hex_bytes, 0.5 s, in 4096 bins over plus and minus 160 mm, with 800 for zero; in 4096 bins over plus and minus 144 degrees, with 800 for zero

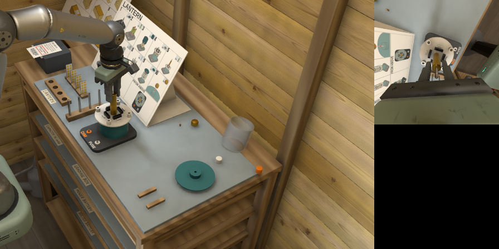R -160 927 1168, 0 100 0, -53 0 -85, 28. Camera 1100, 5 66 75, 100 -8 0

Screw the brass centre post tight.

80080080080280147FBE8
